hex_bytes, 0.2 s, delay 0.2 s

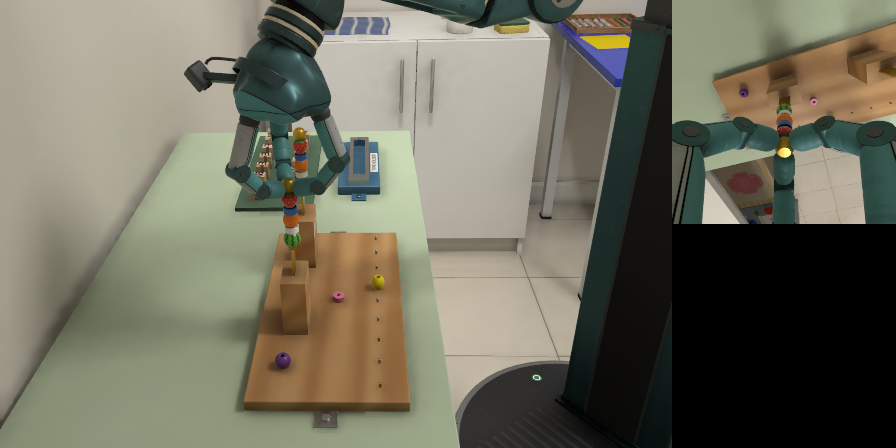R -59 319 631, 0 100 0, 75 1 66, 12, tips 0 -14 136, 12 7 136, -12 7 136. Base. Camera 504, -1 49 87, 100 3 0

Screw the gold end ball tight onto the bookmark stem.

8058047FD80680D2D2DFD8007E58018188078037DD806801800800800
